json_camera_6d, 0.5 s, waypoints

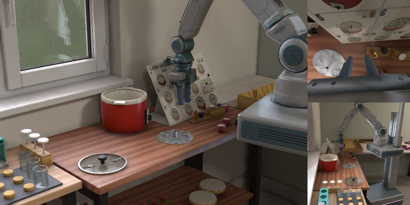R 119 -7 1864, 5 96 28, 67 -24 70, 31. Base. Camera 1343, -1 -95 -31
{"arm": {"position": [0.119, -0.007, 1.864], "rotation": [-0.739, -0.158, 0.655, 0.673, -0.239, 0.700], "gripper": 0.031}, "base": [0.000, 0.000, 0.000]}

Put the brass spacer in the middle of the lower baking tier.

{"arm": {"position": [0.170, 0.016, 1.896], "rotation": [-0.286, -0.300, 0.910, 0.958, -0.100, 0.268], "gripper": 0.031}, "base": [0.000, 0.000, 0.000]}
